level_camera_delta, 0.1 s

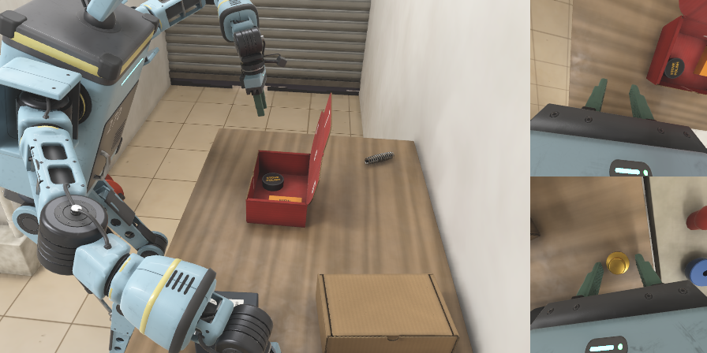R 25 779 404, 25 97 -4, -13 -1 -99, 57. L -6 635 1264, 19 98 -3, -13 0 -99, 41. Base. Camera 799, 0 58 82, 100 -1 0

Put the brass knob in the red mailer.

R500500500500500500496 L500500500 B500500500
